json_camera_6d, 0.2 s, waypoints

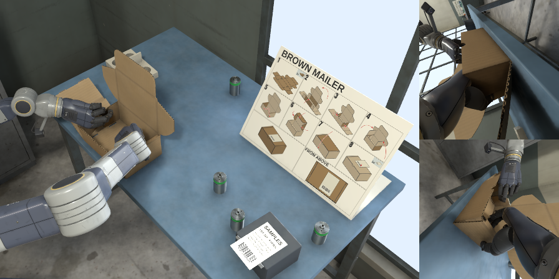R -201 34 1329, 34 31 89, -69 -56 46, 43, tips 15 20 124, 23 82 126, 6 74 125, -10 40 66, -21 39 60. L -314 -80 1421, 67 -22 71, -69 -53 49, 0, tips 14 -40 123, 21 -52 124, 6 -52 126, -10 -43 56, -22 -41 51. Base. Camera 1864, 0 -67 -75
{"right": {"position": [-0.201, 0.034, 1.329], "rotation": [-0.637, 0.770, -0.025, -0.693, -0.559, 0.455], "gripper": 0.043, "thumb": [0.015, 0.020, 0.124], "index": [0.023, 0.082, 0.126], "middle": [0.006, 0.074, 0.125], "ring": [-0.010, 0.040, 0.066], "little": [-0.021, 0.039, 0.060]}, "left": {"position": [-0.314, -0.080, 1.421], "rotation": [-0.272, 0.816, 0.511, -0.690, -0.535, 0.487], "gripper": 0.000, "thumb": [0.014, -0.040, 0.123], "index": [0.021, -0.052, 0.124], "middle": [0.006, -0.052, 0.126], "ring": [-0.010, -0.043, 0.056], "little": [-0.022, -0.041, 0.051]}, "base": [0.000, 0.000, 0.000]}

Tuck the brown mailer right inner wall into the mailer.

{"right": {"position": [-0.193, 0.040, 1.332], "rotation": [-0.623, 0.781, -0.027, -0.693, -0.536, 0.482], "gripper": 0.038, "thumb": [0.015, 0.025, 0.124], "index": [0.023, 0.082, 0.126], "middle": [0.007, 0.075, 0.125], "ring": [-0.010, 0.040, 0.066], "little": [-0.021, 0.039, 0.059]}, "left": {"position": [-0.312, -0.076, 1.428], "rotation": [-0.259, 0.805, 0.534, -0.687, -0.542, 0.484], "gripper": 0.000, "thumb": [0.020, -0.077, 0.101], "index": [0.019, -0.034, 0.115], "middle": [0.004, -0.030, 0.112], "ring": [-0.010, -0.043, 0.056], "little": [-0.021, -0.041, 0.052]}, "base": [0.000, 0.000, 0.001]}
